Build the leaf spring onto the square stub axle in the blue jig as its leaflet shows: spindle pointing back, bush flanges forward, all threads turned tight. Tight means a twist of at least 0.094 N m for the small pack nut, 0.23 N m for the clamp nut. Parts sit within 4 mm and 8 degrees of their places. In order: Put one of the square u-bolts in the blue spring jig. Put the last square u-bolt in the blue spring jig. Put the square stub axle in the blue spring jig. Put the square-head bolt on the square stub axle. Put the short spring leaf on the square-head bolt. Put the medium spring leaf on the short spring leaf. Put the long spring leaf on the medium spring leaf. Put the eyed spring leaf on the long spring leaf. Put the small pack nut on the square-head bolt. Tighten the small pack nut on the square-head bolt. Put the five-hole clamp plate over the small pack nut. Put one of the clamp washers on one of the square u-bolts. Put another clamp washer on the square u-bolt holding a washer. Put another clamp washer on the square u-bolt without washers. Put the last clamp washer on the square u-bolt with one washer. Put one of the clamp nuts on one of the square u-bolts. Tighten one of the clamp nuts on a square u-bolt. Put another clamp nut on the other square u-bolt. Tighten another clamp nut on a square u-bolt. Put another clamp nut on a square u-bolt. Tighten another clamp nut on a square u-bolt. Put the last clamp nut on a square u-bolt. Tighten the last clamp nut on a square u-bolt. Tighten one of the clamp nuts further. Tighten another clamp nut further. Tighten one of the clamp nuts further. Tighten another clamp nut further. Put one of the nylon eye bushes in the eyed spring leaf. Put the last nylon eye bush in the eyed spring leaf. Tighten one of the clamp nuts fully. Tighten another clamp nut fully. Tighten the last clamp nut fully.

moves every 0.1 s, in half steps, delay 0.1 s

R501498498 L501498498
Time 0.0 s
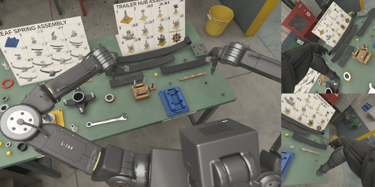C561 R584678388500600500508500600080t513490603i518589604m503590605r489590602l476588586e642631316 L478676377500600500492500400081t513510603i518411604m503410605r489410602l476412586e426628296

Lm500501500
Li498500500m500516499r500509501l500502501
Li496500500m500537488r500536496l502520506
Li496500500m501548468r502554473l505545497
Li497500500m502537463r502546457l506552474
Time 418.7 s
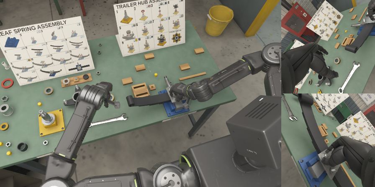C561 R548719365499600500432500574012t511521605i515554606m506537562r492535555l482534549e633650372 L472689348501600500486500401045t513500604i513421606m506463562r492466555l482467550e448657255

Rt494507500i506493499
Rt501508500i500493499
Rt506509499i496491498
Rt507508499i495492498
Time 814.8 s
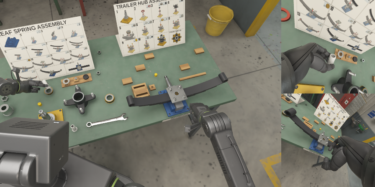C561 R557689327500600500495500600013t514521590i514558592m506536562r492534555l482533550e573654231 L388723383588545514544431443013t514476605i521451606m505450605r492465550l482466546e329646309

L617460487493524481500
L617458482493526483500
L615456480491528482500
L615456473488530484500
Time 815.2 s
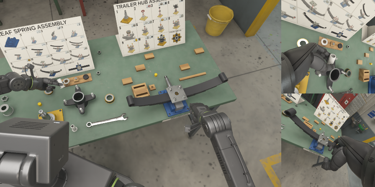C561 R557689327500600500495500600013t514521590i514558592m506536562r492534555l482533550e573654231 L409716380594535499528424442013t514476605i521451606m505450605r492465550l482466546e330653315

L614456471488530484500
L613458467488530486500m500502499
L613458462485530487500
L613460456483532488500
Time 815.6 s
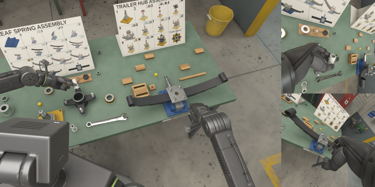C561 R557689327500600500495500600013t514521590i514558592m506536562r492534555l482533550e573654231 L430708375595525480510418444013t514476605i521451606m505450605r492465550l482466546e333662324

L614462452480536491500e560562576
L610466449477536493500
L607468446476536497500
L603472445475536500500
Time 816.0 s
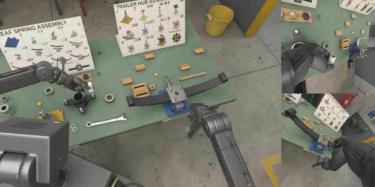C561 R558689327500600500495500600013t514521590i514558592m506536562r492534555l482533550e573654230 L450702366589517458495411454013t514476604i521451606m506450605r492465550l482466546e343674337

L600476441474536502500
L595478440474534504500
L591482438473534506500e607520561
L585484437474534509500e607510555
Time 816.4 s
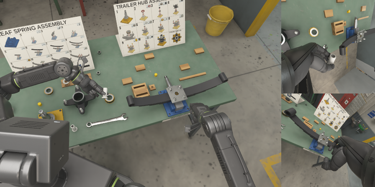C561 R558689327500600500495500600013t514521590i514558592m506536562r492534555l482533550e573654230 L465698357579510440488406469013t514476604i521451606m506450605r492465550l482466546e360682349

L581484435476534511500e610504549
L578484432477532514500e610494543
L572484432477530514500e601476538
L559486439481526513500e589466530
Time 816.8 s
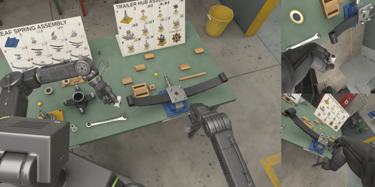C561 R558690327500600500495500600013t514521590i514558592m506536562r492534555l482533550e573654230 L482694344562502422490401489013t514476604i521451606m506450605r492465550l482466546e379683358

L545488449484522510500e571466522
L527492469492514506500
hold
L499498496
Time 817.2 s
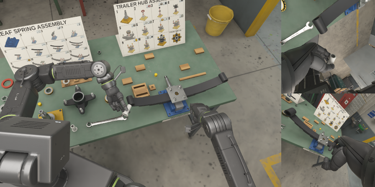C561 R558690327499600500495500600013t514521590i514558592m506536562r492534555l482533550e573654230 L491692334550498414496400501013t514476604i521451606m506450605r492465550l482466546e393678363

L496498499500500500500
hold
Lt500493499i498505498
B500496506
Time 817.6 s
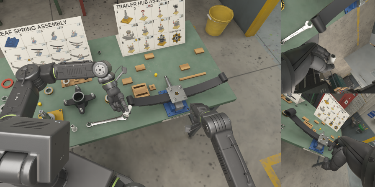C561 R558689327499600500495500600013t514521590i514558592m506536562r492534555l482533550e573654230 L491692334550498413496400501013t514476604i521451606m506450605r492465550l482466546e393677363

B499489517
L499500497 B498481530
B497474542
B497467552
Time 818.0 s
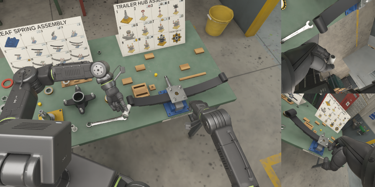C561 R557689330500600500490500600013t514521590i514558592m506536562r492534555l482533550e578654235 L491692335554497416496400501013t513477605i520451606m506450605r492465550l482466546e392677358

B497462560
B497458568
B497454573
B497452576
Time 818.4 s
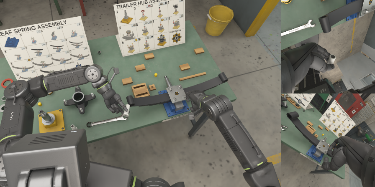C561 R557689342499600500473500596013t514521590i514558592m506536562r492534555l482533550e593654252 L490692334568498427496400500013t513477605i520451606m506450605r492465550l482466546e388678340

B497452577
B497453576
B497454573
Li500504499 B497458567
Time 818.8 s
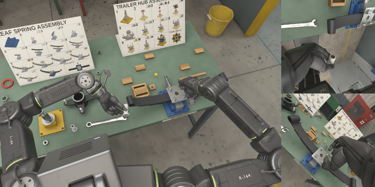C561 R553690356499600500454500589013t514521590i514558592m506536562r492534555l482533550e608654278 L489692335581498442496400499013t513477605i520451606m506450605r492465550l482466546e389678317

B497462560
B497468551
B498475541
B498482529
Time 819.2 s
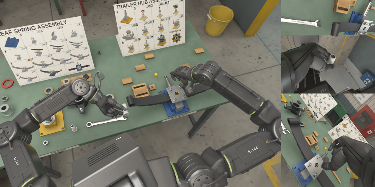C561 R546690369499600500436500577013t514521590i514558592m506536562r492534555l482533550e616654301 L489692335592498461497400498013t513476605i520451606m506449605r492465550l482466546e393678299

B499489517
hold
hold
hold
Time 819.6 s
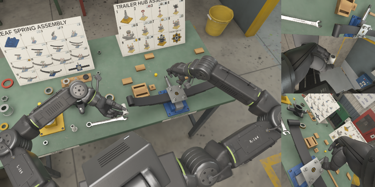C561 R544690372499600500432500573013t514521590i514558592m506536562r492534555l482533550e617654309 L488692335594498466497400498013t513476605i520451606m506449605r492465550l482466546e394678293

hold
hold
R492496485500484500500 L508514500
R480494471500468500500 L517532505
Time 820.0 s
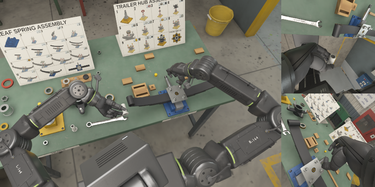C561 R543689372499600500432500573013t514521590i514558592m506536562r492534555l482533550e617654308 L488692335594498466497400498013t513476605i520451606m506449605r492465550l482466546e395678294

R473492460500458500500 L527556513
R471494457500454500500 L534570517502500501500
R471494457500454500500 L536576520
R473496460500454500500 L533570521502498501500
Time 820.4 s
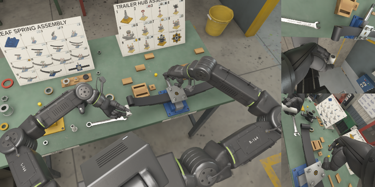C561 R540689366500600500418500557013t514521590i514558592m506536562r492534555l482533550e617654309 L492700337594498465497400498013t513476605i520451606m506449605r492465550l482466546e398682296

R474500462500460500500 L525556520
R477502466500468500500 L517540518502498501500
R483504474500480500500 L508522513
R490504484 L502510507
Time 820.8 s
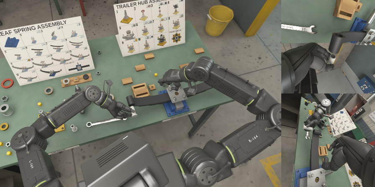C561 R535689360500600500406500534013t514521590i514558592m506536562r492534555l482533550e617653310 L497711341594498466497400497013t513476605i520451606m506449605r492465550l482466546e404687299

hold
L498500499t502493498
hold
hold
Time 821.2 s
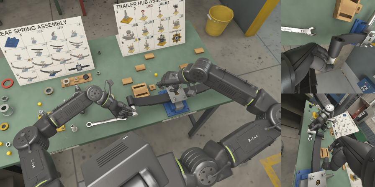C561 R534689359500600500405500530013t514521590i514558592m506536562r492534555l482533550e616653310 L498713342594498466497400497013t513476605i520451606m506449605r492465550l482466546e405688299

hold
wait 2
R497498497 L497498497
hold
hold
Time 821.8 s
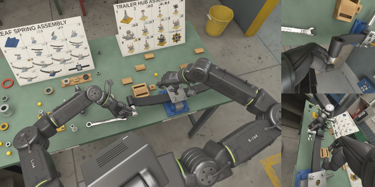C561 R534689359500600500405500531013t514521590i514558592m506536562r492534555l482533550e616653310 L498713342594498466497400497013t514476605i521451606m506449605r492465550l482466546e405688299

hold
L496500499498502499500
L496502501496502499500
L496502501
L496500501
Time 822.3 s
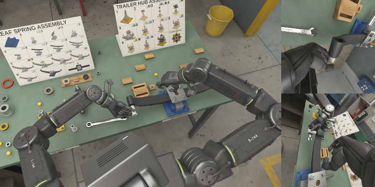C561 R534689359500600500405500531013t514521590i514558592m506536562r492534555l482533550e616653310 L497713343594498466497400498013t514476605i521451606m506449605r492465550l482466546e405688299

L497498503
L496498505
L496498507
L496500507
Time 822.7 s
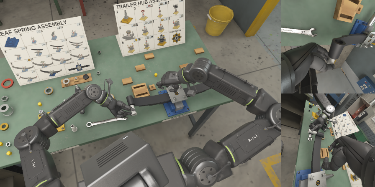C561 R534689359500600500405500531013t514521590i514558592m506536562r492534555l482533550e616653310 L497713344594497465497400499013t514476605i521451606m506449605r492465550l482466546e406688300

L496500507
L496498507
L496498507
L496498507
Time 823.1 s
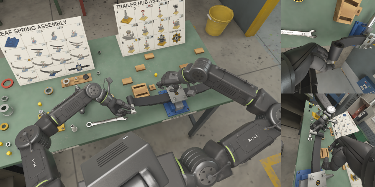C561 R534689359500600500405500531013t514521590i514558592m506536562r492534555l482533550e616653310 L496713345594497465497400499013t514476605i521451606m506449605r492465550l482466546e407688300

L496498505
L497498503t500493499
hold
hold
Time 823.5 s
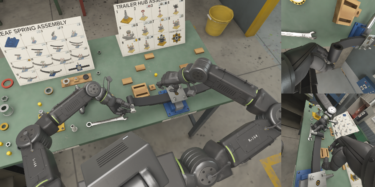C561 R534689359500600500405500531013t514521590i514558592m506536562r492534555l482533550e616653310 L496713347594497465497400499013t514476605i521451606m506449605r492465550l482466546e407688301

hold
Lt500495499i499503499m500502500
Lt500498500i500501500m500501500
Lt500501500i500499500m500499500
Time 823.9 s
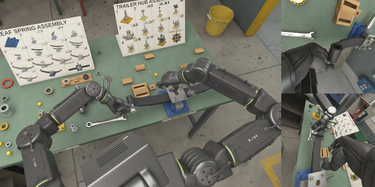C561 R534689359500600500405500531013t514521590i514558592m506536562r492534555l482533550e616653310 L496713347594497465497400499014t513476605i520450606m506449606r492465550l482466546e407688301

Lt500501500i500499500
Lt500502500i500498500m500498500
Lt500503500i500498500m500497500
Lt500505499i500493499m500494499r500500501l500500501
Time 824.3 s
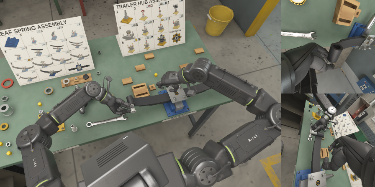C561 R534689359500600500405500531013t514521590i514558592m506536562r492534555l482533550e616653310 L496713347594497465497400499017t513478605i521448606m506448606r492465550l482466546e407688301

Lt500509499i500487499m500489499r500500502l500501502
Lt500506499i499489499m500491500l500501503
hold
Lt499500500r500500502
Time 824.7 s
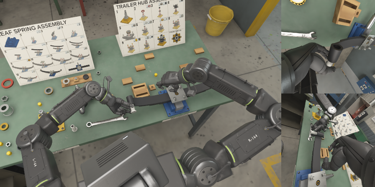C561 R534689359500600500405500531013t514521590i514558592m506536562r492534555l482533550e616653310 L496713347594497465497400499034t513485604i520438605m506438605r492465552l482467548e407688301

Ll500500501
Ll500500501
Lr500500501
hold
L499500496r500501501
L500500494
L502498486500492500500
L503498478498482499500
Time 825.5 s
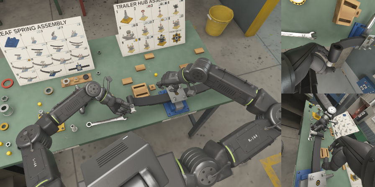C561 R534689359500600500405500531013t514521590i514558592m506536562r492534555l482533550e616653310 L496713347594497465497400499036t512485604i520436605m506437605r492466555l482467550e407688301

L502498473498470499500r500500501e461498471
L502498473498464499500
L502496473498460499500
L502494473498458499500
